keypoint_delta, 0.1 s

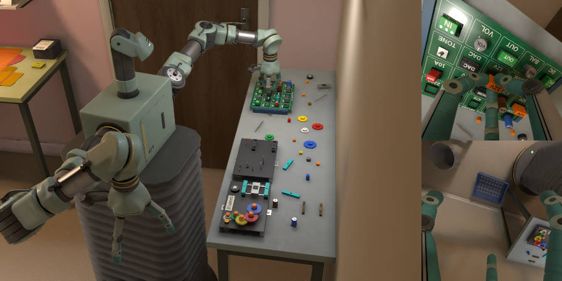R -213 843 806, 0 100 0, 38 0 92, 142, tips 0 -82 147, 71 41 147, -71 41 147. L 211 1112 1901, 1 100 3, -75 -2 66, 10, tips 0 13 147, 11 -7 146, -12 -7 147. Base. Camera 1164, -3 59 81, 100 4 0

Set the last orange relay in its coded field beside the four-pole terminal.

R500500500t500500500 L500501500508501493492500507t500494497i495503498m507506496 B500500500
